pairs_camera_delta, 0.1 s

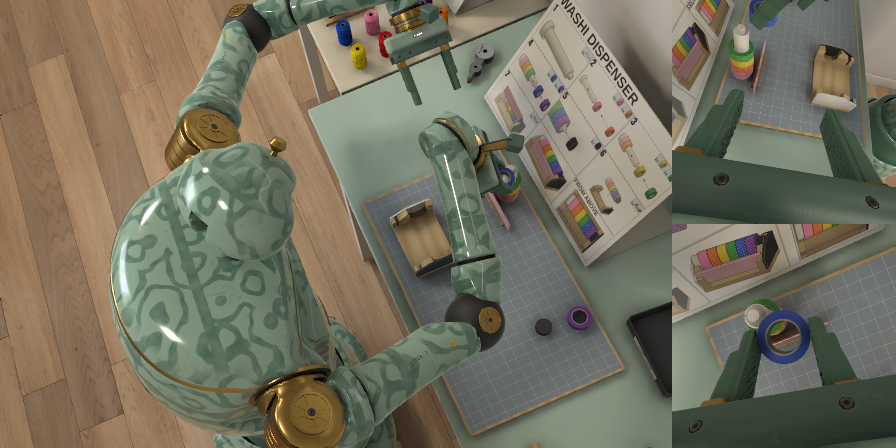R 297 -83 1449, 57 24 78, 20 89 -42, 41. L 184 -244 1480, 37 91 17, -92 38 -4, 66. Base. Camera 1469, -13 -40 -91

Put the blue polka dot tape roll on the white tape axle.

R: position x=+15 y=-22 z=+10 rotation rx=+0.1 ry=+0.1 rz=-0.1 grip=-14 | L: position x=+0 y=+0 z=+1 | base forward=+0 left=+0 turn_left=+0.0
